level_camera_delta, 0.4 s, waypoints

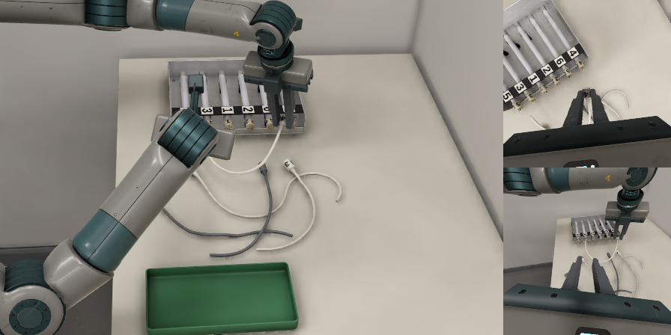R -49 881 1124, 3 60 80, 98 13 -14, 26. L 114 993 1332, 15 97 18, 94 -8 -33, 18. Camera 1102, 3 65 76, 100 -5 0

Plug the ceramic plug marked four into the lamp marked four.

R611567632501522489500 L499496497501509506482
